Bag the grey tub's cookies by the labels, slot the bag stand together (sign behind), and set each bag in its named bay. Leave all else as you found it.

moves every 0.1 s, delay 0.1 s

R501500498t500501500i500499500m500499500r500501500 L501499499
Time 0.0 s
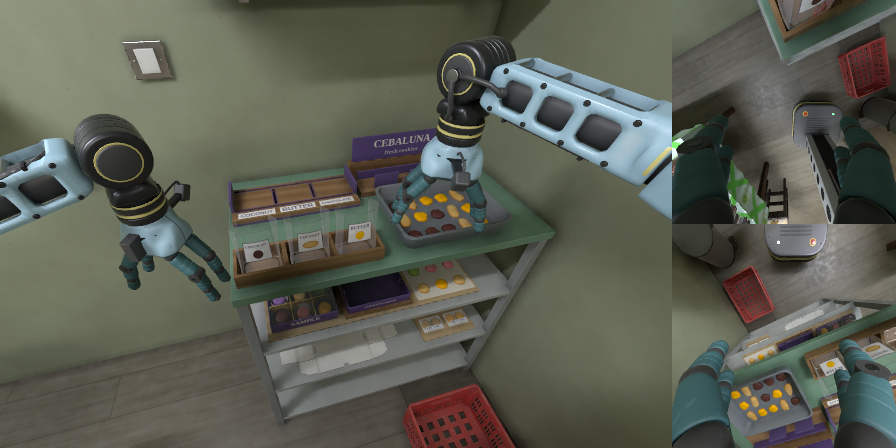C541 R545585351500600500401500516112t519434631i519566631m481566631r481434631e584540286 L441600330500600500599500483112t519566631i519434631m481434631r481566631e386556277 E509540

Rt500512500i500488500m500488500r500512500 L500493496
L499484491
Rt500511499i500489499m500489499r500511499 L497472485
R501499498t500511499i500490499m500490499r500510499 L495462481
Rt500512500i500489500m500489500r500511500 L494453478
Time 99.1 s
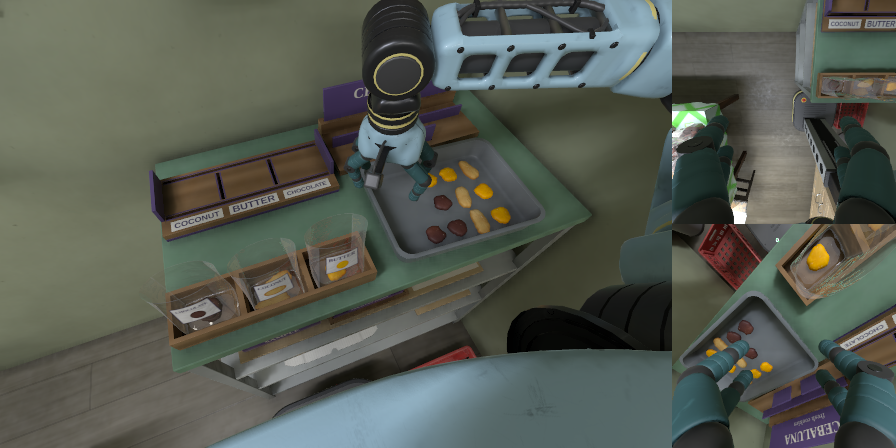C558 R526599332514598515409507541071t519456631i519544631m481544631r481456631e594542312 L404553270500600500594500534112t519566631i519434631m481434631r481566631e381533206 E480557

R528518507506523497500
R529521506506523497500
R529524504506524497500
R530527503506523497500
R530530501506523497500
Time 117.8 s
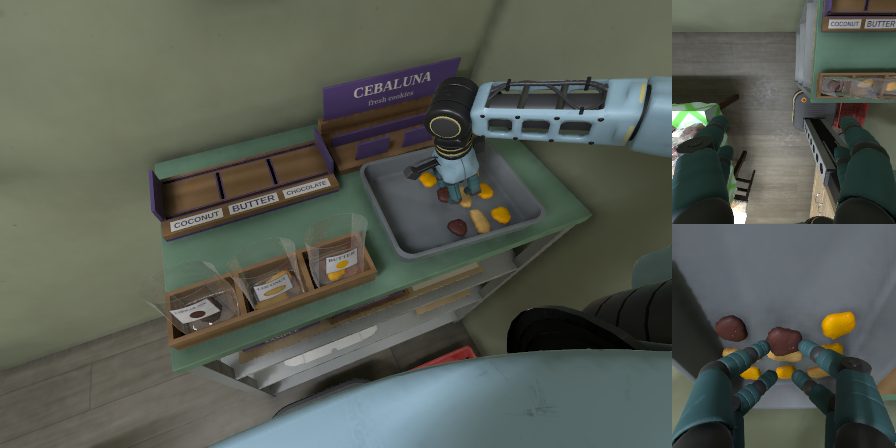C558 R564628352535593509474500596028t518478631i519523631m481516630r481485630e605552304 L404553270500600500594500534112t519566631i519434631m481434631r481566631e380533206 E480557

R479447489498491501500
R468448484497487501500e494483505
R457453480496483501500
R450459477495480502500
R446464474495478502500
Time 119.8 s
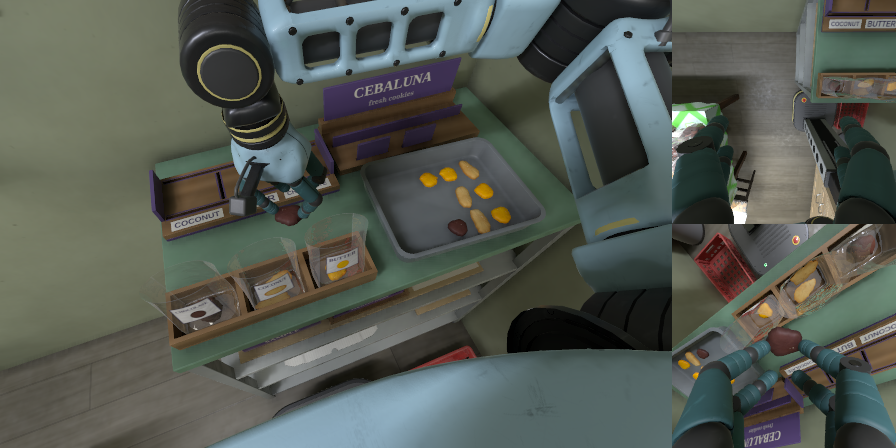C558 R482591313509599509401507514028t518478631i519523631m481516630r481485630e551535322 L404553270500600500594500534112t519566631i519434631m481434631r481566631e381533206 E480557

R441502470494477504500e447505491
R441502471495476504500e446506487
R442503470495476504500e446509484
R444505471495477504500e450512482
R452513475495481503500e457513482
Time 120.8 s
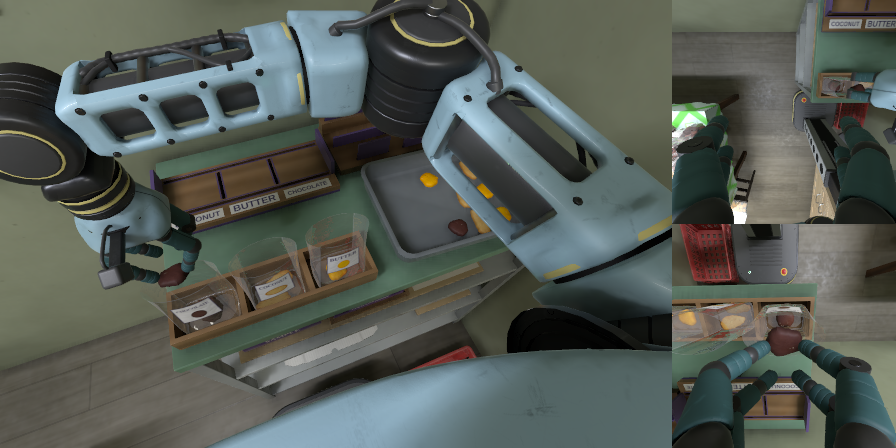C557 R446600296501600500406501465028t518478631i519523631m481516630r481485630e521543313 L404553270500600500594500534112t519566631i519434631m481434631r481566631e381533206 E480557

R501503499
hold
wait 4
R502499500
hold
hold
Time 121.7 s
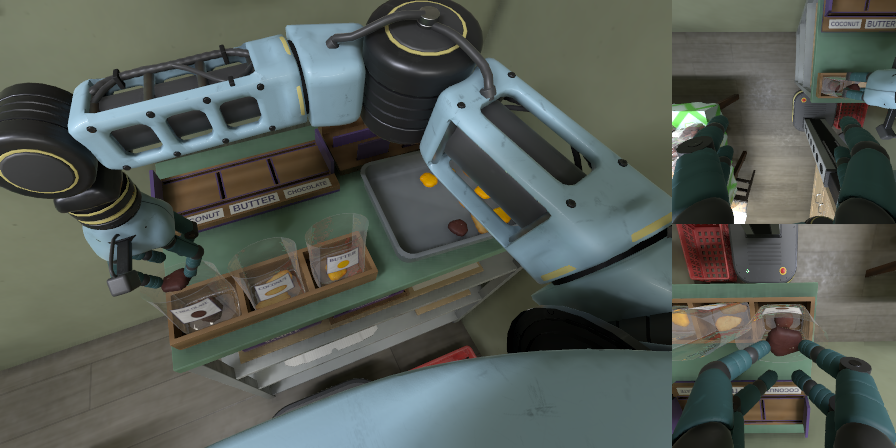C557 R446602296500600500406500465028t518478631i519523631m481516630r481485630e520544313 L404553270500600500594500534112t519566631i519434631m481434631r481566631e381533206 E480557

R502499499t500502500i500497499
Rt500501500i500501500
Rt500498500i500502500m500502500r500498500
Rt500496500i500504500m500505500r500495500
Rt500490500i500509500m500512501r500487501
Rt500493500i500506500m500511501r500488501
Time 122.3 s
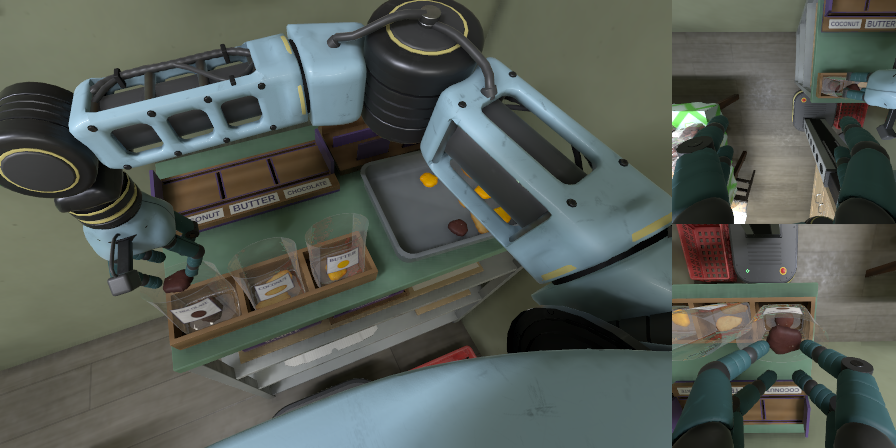C557 R446602296500600500406500465032t518476631i519525632m481518630r481483630e520544313 L404553270500600500594500534112t519566631i519434631m481434631r481566631e381533206 E480557

Rm500509501r500490501
Rr500495500
Rr500497500
Ri500500499
hold
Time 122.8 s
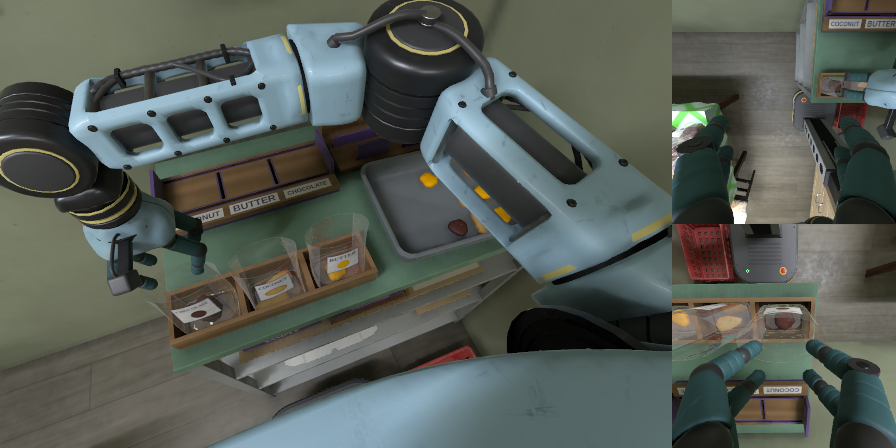C557 R446602296500600500406500465045t518470631i519530631m481529631r481470631e520544313 L404553270500600500594500534112t519566631i519434631m481434631r481566631e381533206 E480557

hold
R505490501500501500500
R511481504501503500500
R525479510502509499500
R539485517504515499500t500495500i500505501m500506500r500494500
R551492522505519498500t500490500i500510501m500511500r500489500e541488517
R558496525505522497500i500509500e549488517
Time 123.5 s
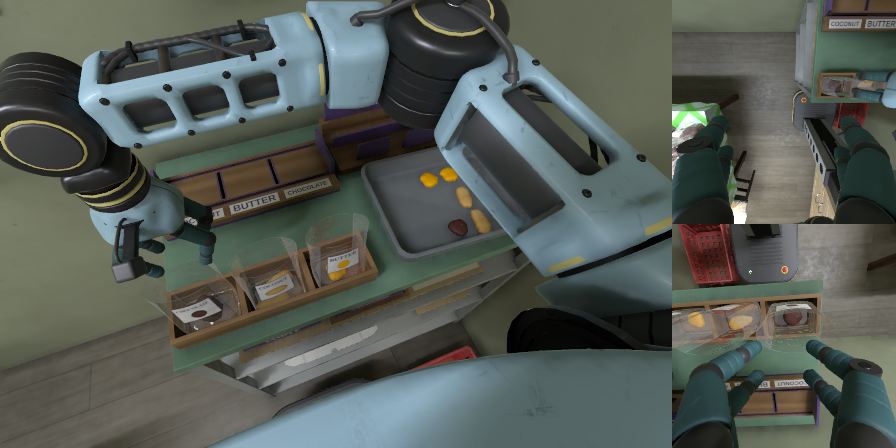C557 R454596299501600502403501475049t518467631i519533631m481532631r481468631e530540318 L404553270500600500594500534112t519566631i519434631m481434631r481566631e381533206 E480557

R560498526505523497500
R561498527505524497500
R561498527505524497500
R561498527505524496500
R561499527505524496500e551495501
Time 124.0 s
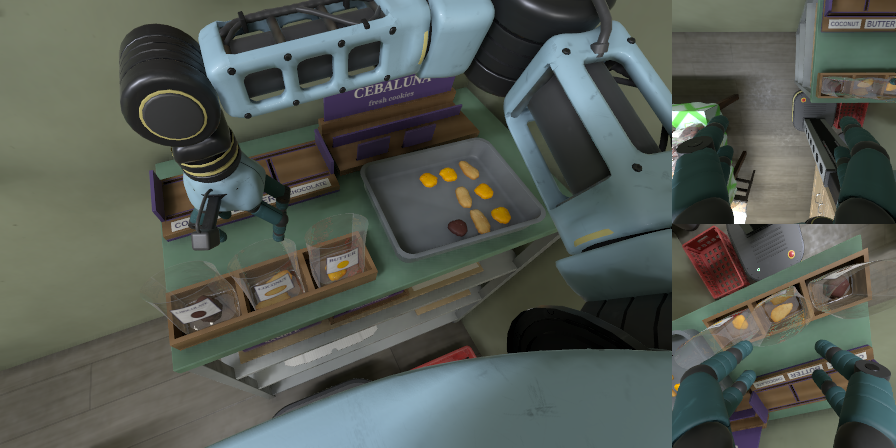C558 R478595310505599509400505508064t518460631i519540631m481540631r481460631e552537323 L404553270500600500594500534112t519566631i519434631m481434631r481566631e381533206 E480557

R561499527505524496500e551495498
R561499527505524496500
R561499526505523496500
R561500526506523496500
R561501526506523496500
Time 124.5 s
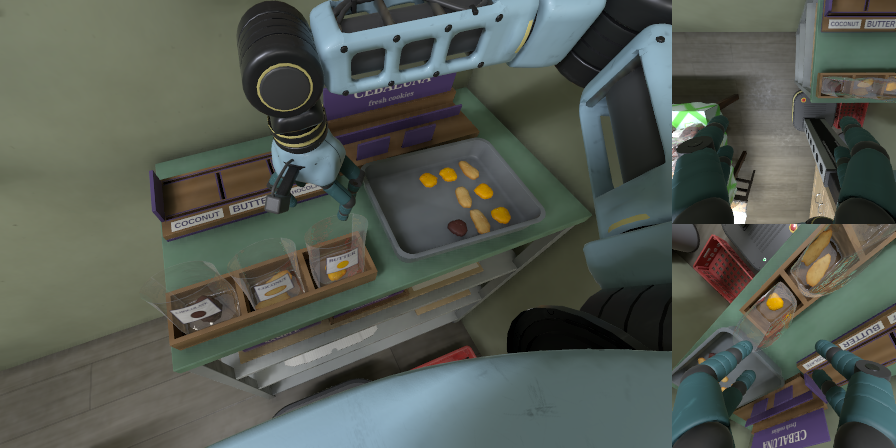C558 R499595321512599512407507537064t518460631i519540631m481540631r481460631e569536321 L404553269500600500594500534112t519566631i519434631m481434631r481566631e381533206 E480557

R561505525506524497500
R562509523505524497500e546508482
R563515521505524497500e546510479
R563520519506524496500
R562527515506523496500
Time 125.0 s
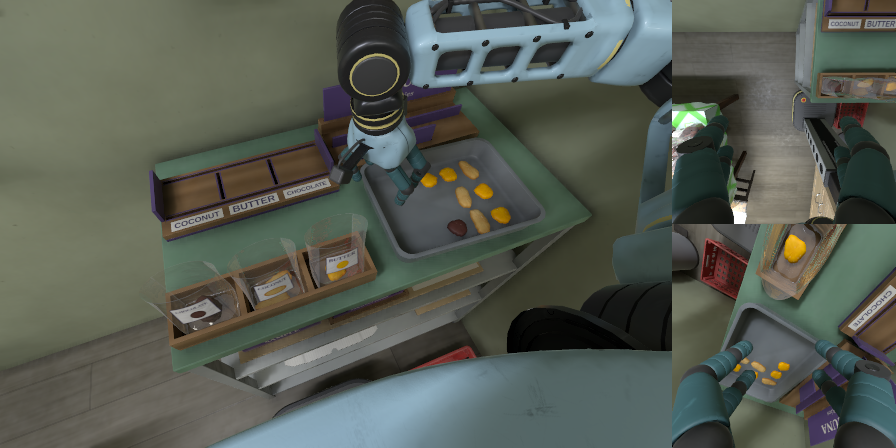C558 R527598332521597514427506568064t518460631i519540631m481540631r481460631e593540313 L404553270500600500594500534112t519566631i519434631m481434631r481566631e381533206 E480557

R561532512506523496500
R559538509505522497500
R557540508505521497500
R554540506504519497500
R549536505504518497500
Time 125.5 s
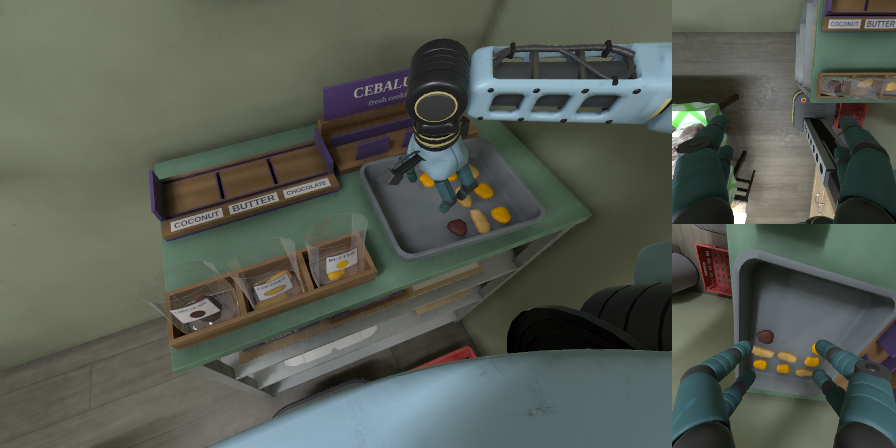C558 R551612337529595513452503588064t518460631i519540631m481540631r481460631e607549303 L404553270500600500594500534112t519566631i519434631m481434631r481566631e380533206 E480557

R541531504504515498500
R533524503503512498500
R521515501
R510507500501503499500
hold
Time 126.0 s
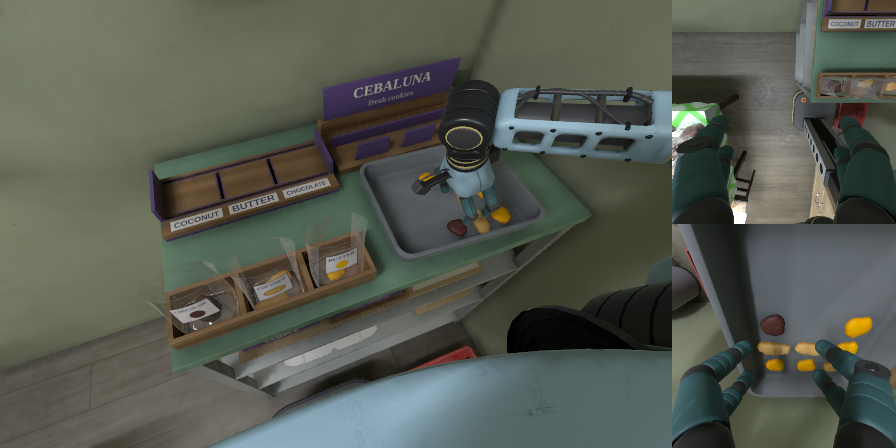C557 R564622338533594511468500595064t518460631i519540631m481540631r481460631e611553297 L404553270500600500594500534112t519566631i519434631m481434631r481566631e380533206 E480557

hold
hold
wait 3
R499500499
hold
hold
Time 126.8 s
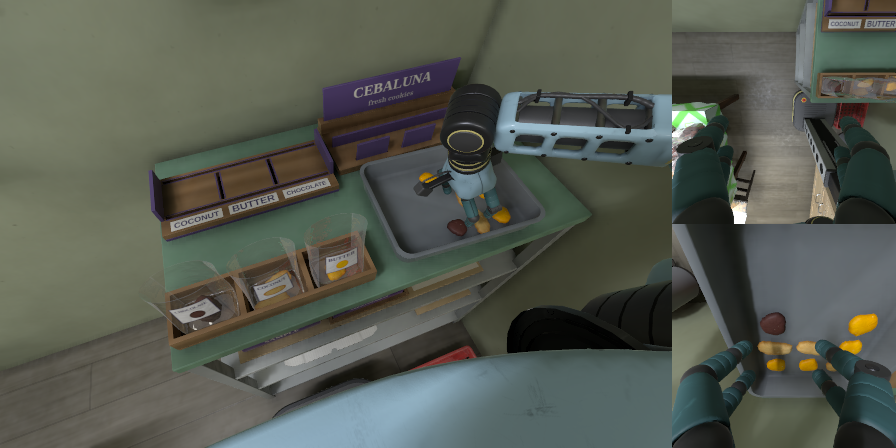C557 R565623338534593511469500595064t518460631i519540631m481540631r481460631e612553297 L404553270500600500594500534112t519566631i519434631m481434631r481566631e380533206 E480557

hold
hold
R506508501501501500500
R510517502
R511526502
R509528502500501500500
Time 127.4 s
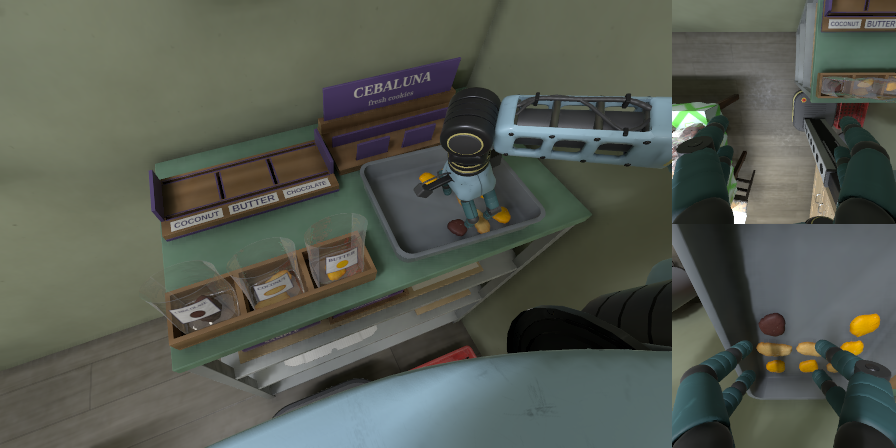C557 R566625339534593511469499595064t518460631i519540631m481540631r481460631e612553297 L404553270500600500594500534112t519566631i519434631m481434631r481566631e380533206 E480557

R505526501e497501506
R503522500
R501514499
hold
hold
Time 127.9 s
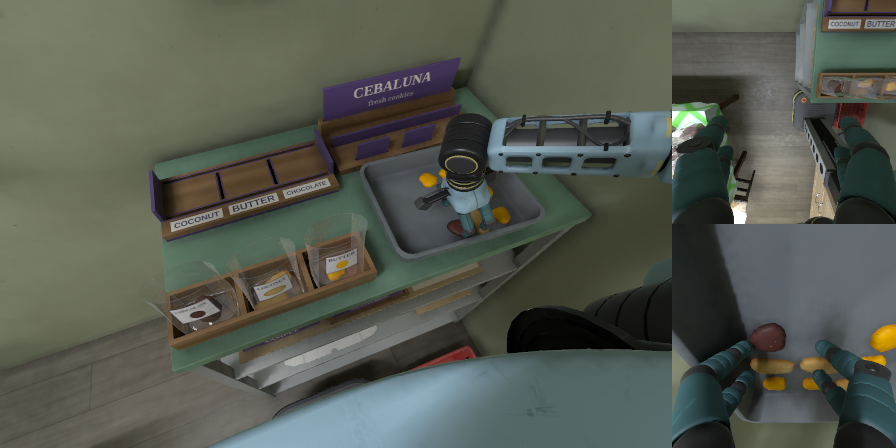C558 R568636340534593511470500595064t518460631i519540631m481540631r481460631e611555298 L404553270500600500594500534112t519566631i519434631m481434631r481566631e380533206 E480557

Rt500505500i500494500m500494500r500506500
Rt500511500i500488500m500488500r500512500
Rt500512500i500488500m500488500r500512500
R500500499t500502500i500497500m500497500r500503500
Rt500503499i500495499m500495499r500505499
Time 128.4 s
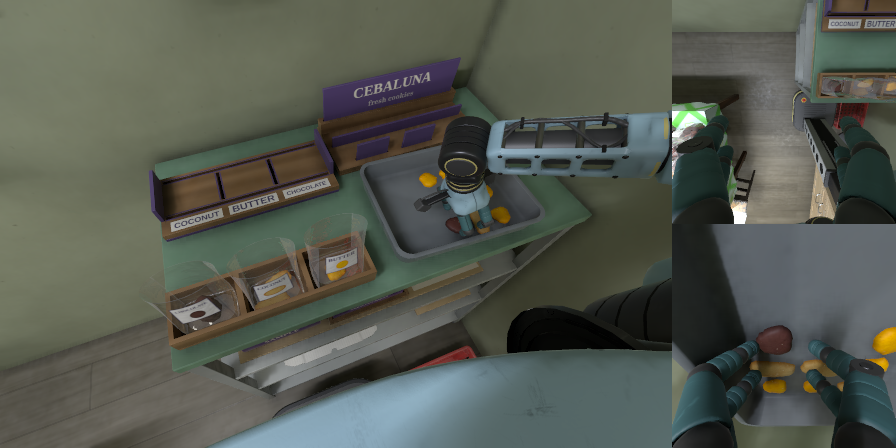C558 R568636340534593511470500595044t518470632i519530631m481530631r481470631e611555298 L404553270500600500594500534112t519566631i519434631m481434631r481566631e380533206 E480557

Ri500498500m500497500r500502500
Rt500505499i500495499m500495499r500505499
Ri500497500
Rt500501500m500498500r500502500
Rt500501500i500497500m500496500r500504500
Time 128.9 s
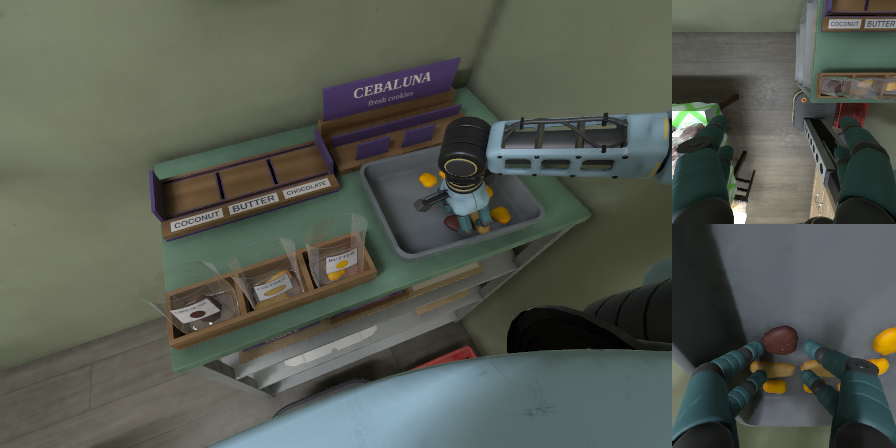C558 R568636340534593511470500595036t518474630i519526630m481526630r481474630e611555298 L404553270500600500594500534112t519566631i519434631m481434631r481566631e380533206 E480557

Rm500498500r500502500
R500500499t500502500i500497500m500497500r500503500
R500501499t500501500i500499500m500499500r500501500
Rt500502500i500497500m500497500r500503500
Rt500509501i500496501m500496501r500504501
hold
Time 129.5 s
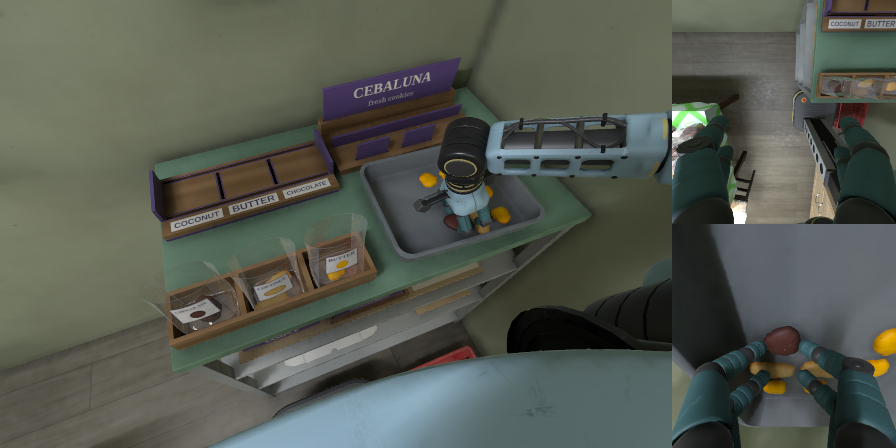C557 R568637340534593511470500595031t518475631i519523630m481522631r481478631e611555298 L404553270500600500594500534112t519566631i519434631m481434631r481566631e380533206 E480557

R501501500t500499500i500501500m500496500r500504500
Rt501502499i500497499m500498500r500501500
Rt501504499i500493498m500496499r500504499
R501500499i500494499m500497499r500503499
R501498499t500505499i500495499
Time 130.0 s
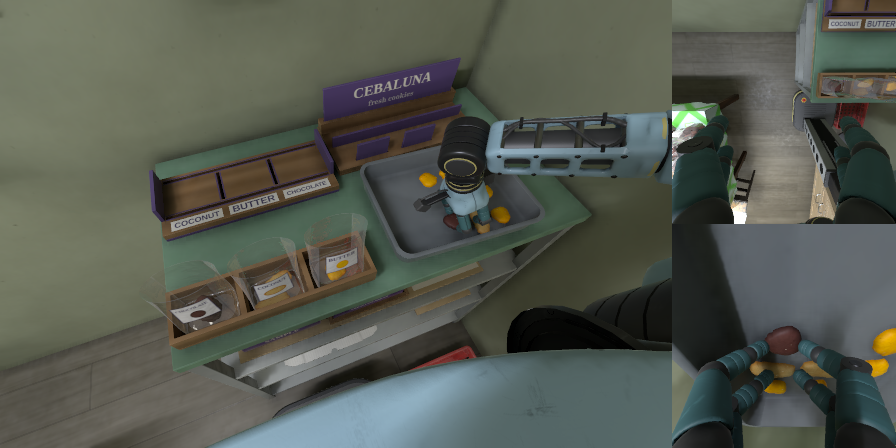C557 R568636340534593511470500595028t519478631i519522631m481517631r481482631e611555299 L404553270500600500594500534112t519566631i519434631m481434631r481566631e380533206 E480557

R501495499
R500492500
R500487499
R500485499
R500487499
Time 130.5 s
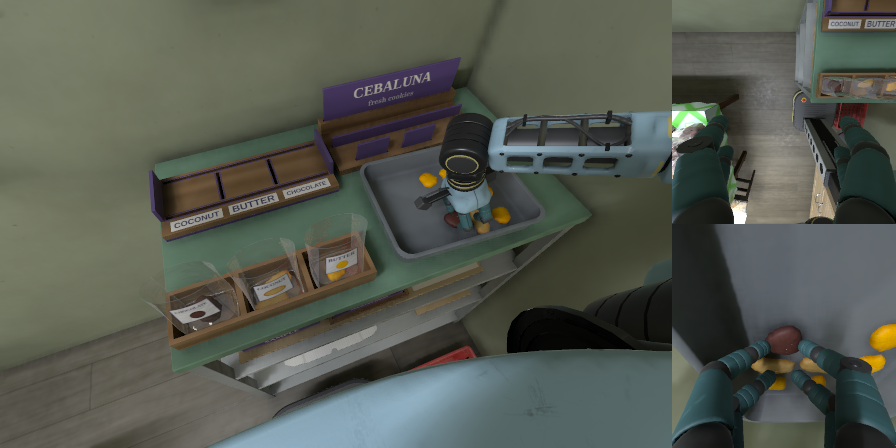C558 R568634340534593511470500595028t518479631i519523631m481516630r481483630e611554298 L404553270500600500594500534112t519566631i519434631m481434631r481566631e380533206 E480557

hold
hold
hold
hold
R501488499
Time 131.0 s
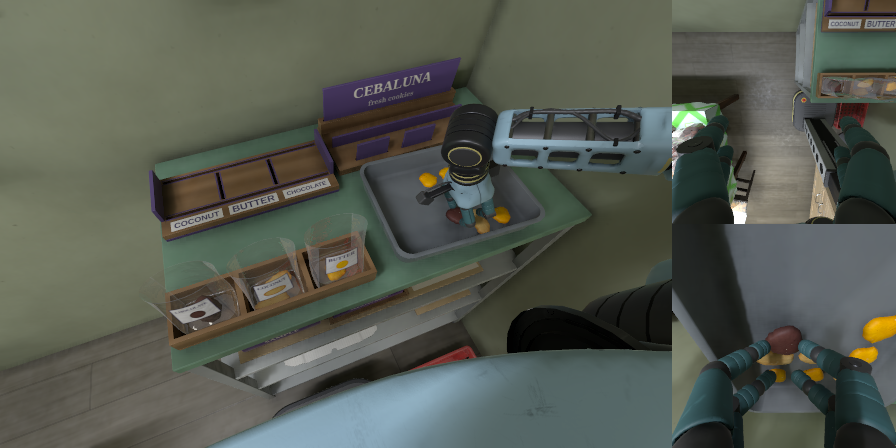C558 R568631340534593511470500595028t518479631i519523631m481516630r481484630e612554297 L404553270500600500594500534112t519566631i519434631m481434631r481566631e380533206 E480557

R500475499
R496460498500498500500
R490451497499496500500
R478447496498492501500
R466448494497488501500
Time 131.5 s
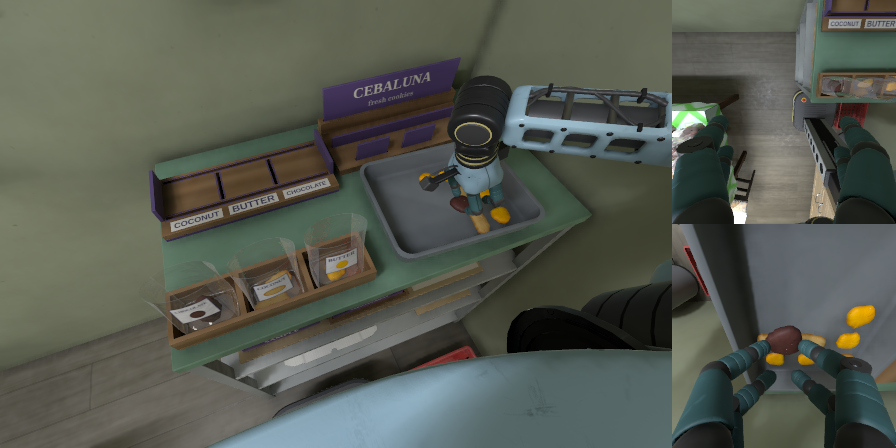C557 R566619339533594512468500595028t518479631i519523631m481516630r481484630e613553295 L404553270500600500594500534112t519566631i519434631m481434631r481566631e380533206 E480557

R454453493496484501500e479481525
R446459491495481502500e471475530
R442464490495479502500e468475531
R440468489495478502500e463476531
R439471487495477503500e460478529
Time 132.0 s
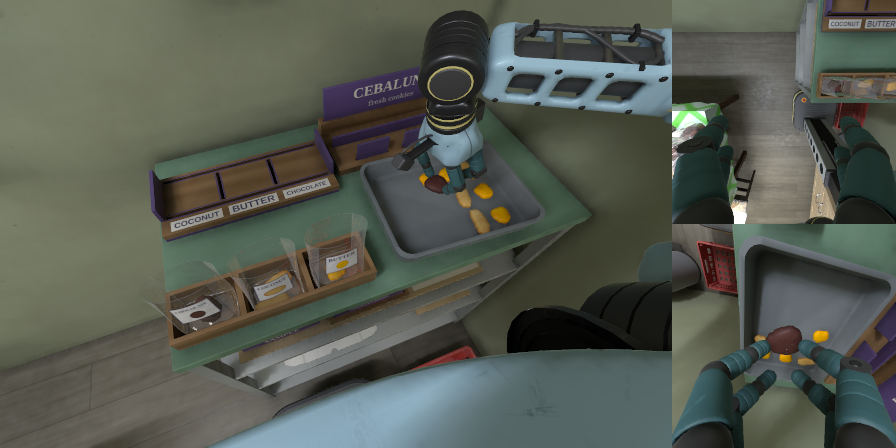C558 R544599336528595514443504582028t518479631i519523631m481516630r481484630e603543306 L404553270500600500594500534112t519566631i519434631m481434631r481566631e380533206 E480557

R438475485494477503500
R438480481494477503500
R438485479494477503500
R439490476494477503500
R439493475494477504500i501494499e452489517
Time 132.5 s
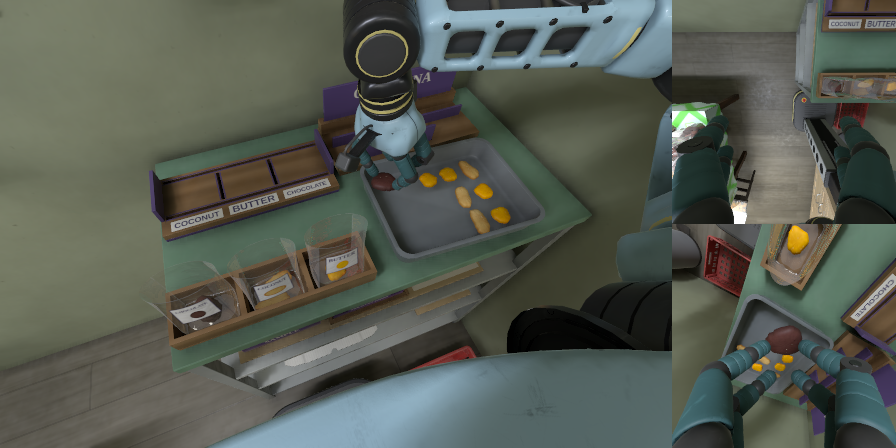C558 R519591329520597514420508560028t518479631i519523631m481516630r481484630e585536316 L404553270500600500594500534112t519566631i519434631m481434631r481566631e381533206 E480557

R440497473494477504500i501494499e451491514
R440499472494477504500i501494499e450493512
R441501471494476503500t500503499i501494498e448497510
R441501471495476503500i501494498e447498507
R441502470495476504500i501494498
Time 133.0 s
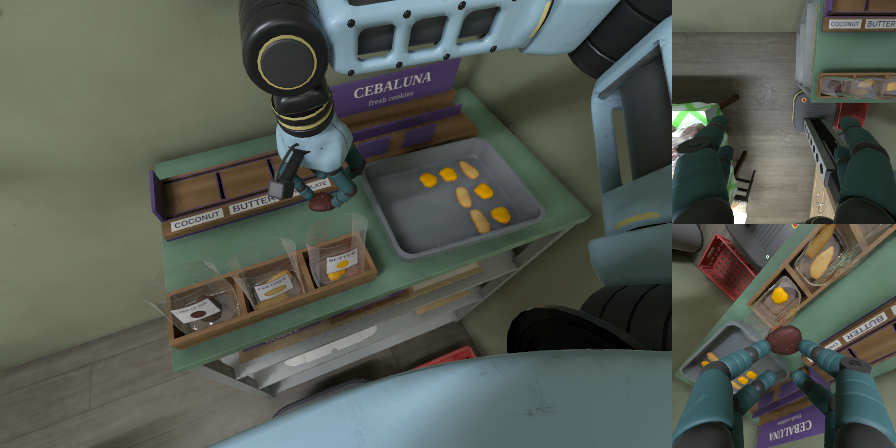C558 R497591320513598512406508533028t518479631i519523631m481516630r481484630e568534321 L404553270500600500594500534112t519566631i519434631m481434631r481566631e381533206 E480557

R441502471495477504500i501494499
R441502471494477504500i501494499
R441502471494477504500i502494499
R441502471494477504500i502494499
R441502471494477504500i502494499e448507488
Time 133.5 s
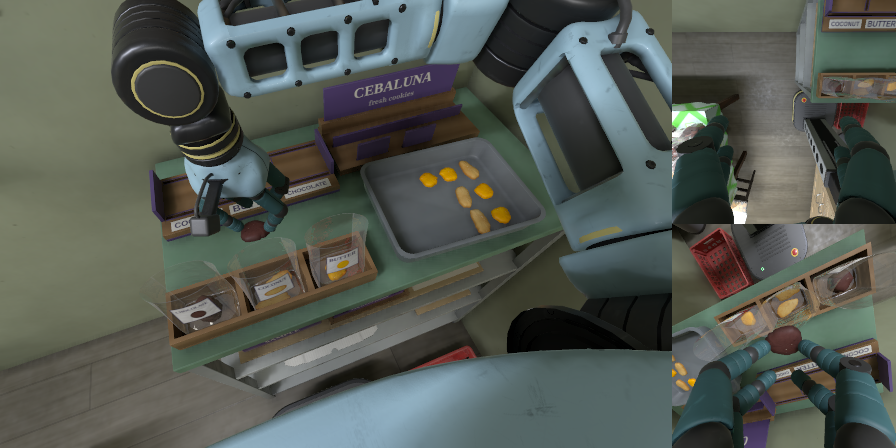C558 R470591307506600507400506497028t518479631i519522632m481516630r481484630e542535321 L404553270500600500594500534112t519566631i519434631m481434631r481566631e381533206 E480557

R441503471495477504500i502494498e448507484
R443505472495477504500i502494498e449508481
R452513475496481503500i502494498
R464522481497485503500i502494499
R479527488i502494499
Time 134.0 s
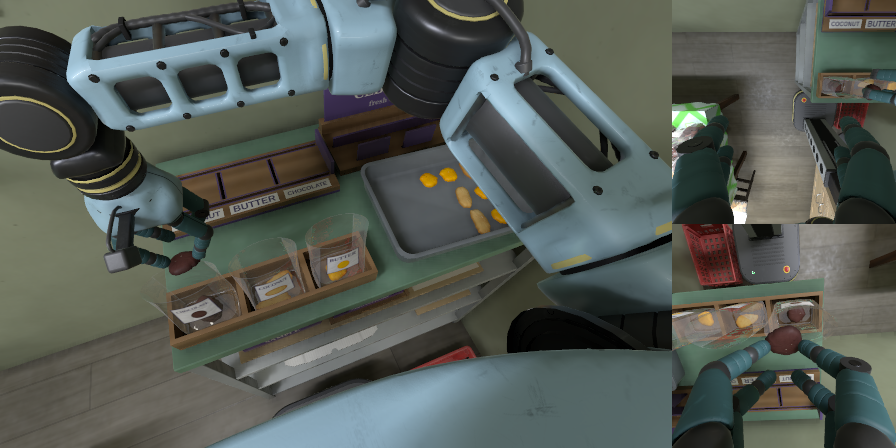C557 R449595297502600501405502469028t518478631i519522631m481516630r481484630e523540314 L404553270500600500594500534112t519566631i519434631m481434631r481566631e381533206 E480557

R490527494499495502500i502494499
R497519497i502494498
Ri502494498
R501503499i502494498
Ri502494499
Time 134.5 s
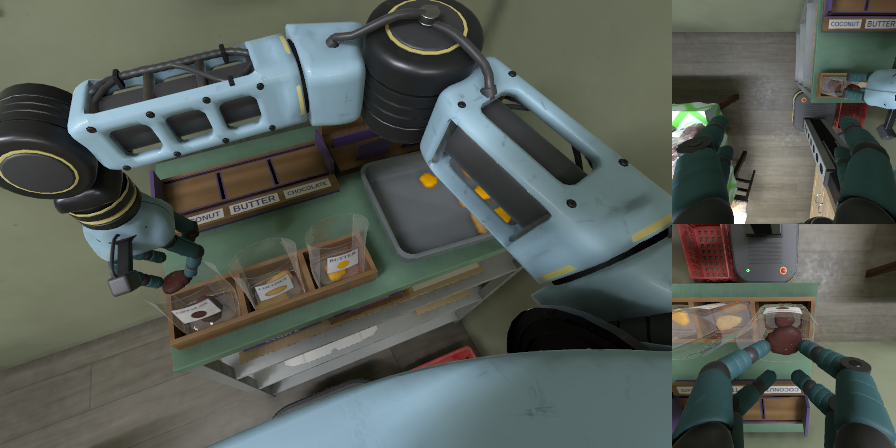C558 R446602296500600500406500465028t518478631i519522631m481516630r481484630e520544313 L404553270500600500594500534112t519566631i519434631m481434631r481566631e381533206 E480557

Ri502494499
Ri502494499
Ri502494498
Ri502494498
R503499500i502494498
